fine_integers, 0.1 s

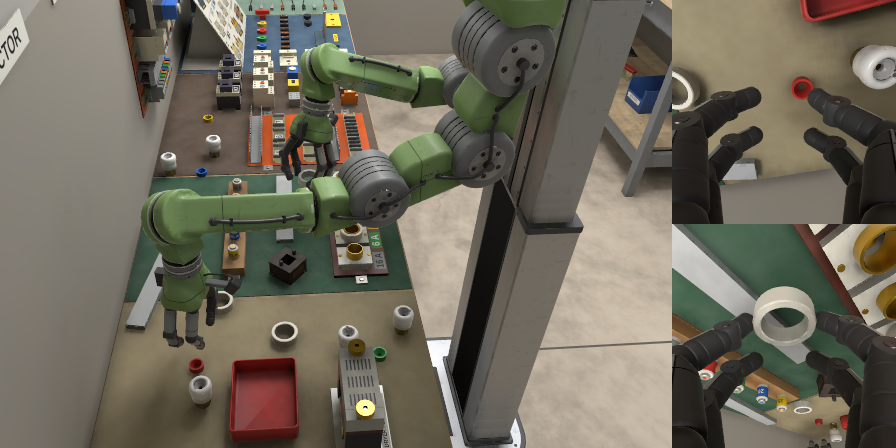R 354 -132 89, 17 24 -96, -79 61 1, 44, tips 18 -29 147, 18 31 147, -18 27 146, -18 -27 146. L 561 295 81, 1 -1 -100, 25 97 -1, 36, tips 19 26 146, 18 -26 147, -18 -26 147, -18 26 146. Base. Camera 392 1032 927, -7 -76 -64, -100 8 2
35419,-13169,8857,-12694,25766,2000,4419,1805,-2925,14695,1842,3094,14704,-1842,2653,14645,-1842,-2668,14624,56095,29527,8069,3981,31065,-133,3556,1880,2568,14627,1842,-2588,14660,-1842,-2589,14652,-1842,2573,14625,0,0,0

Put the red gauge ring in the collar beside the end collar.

30084,-11914,8670,-14401,24717,2529,2924,1806,-2572,14626,1842,2494,14605,-1842,2503,14645,-1842,-2518,14624,57994,31189,6052,4480,31060,-21,3562,1879,2559,14629,1842,-2551,14659,-1842,-2547,14650,-1842,2520,14623,-21,-20,1
